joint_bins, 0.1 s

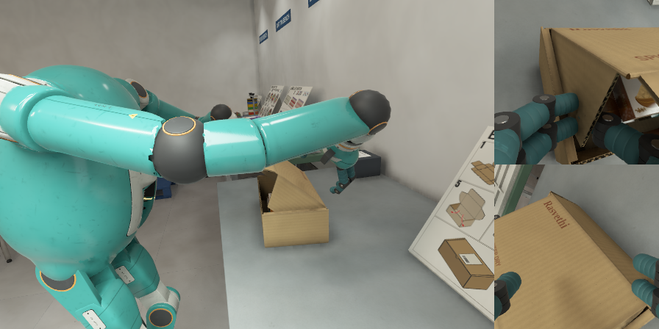R joints 77 39 -44 51 -66 86 -109, 588 -96 974, -14 74 -66, 60 -46 -65, 93, tips 0 -56 146, 12 54 146, -12 54 146. L joints 43 54 -36 129 -139 71 -34, 475 129 920, 59 -35 -73, -28 -93 22, 0, tips 0 10 145, 12 -6 145, -12 -5 146. Torso joints 472. Base. Camera 425 -733 1197, -2 96 -29, 100 -1 -9

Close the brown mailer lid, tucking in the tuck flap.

128 119 127 124 127 122 127 188 128 128 128 128 128 128 128 128 128 128 128 128 128 128 128 128 1 128 128 128 128 128 128 128 128 128 128 128 128 128
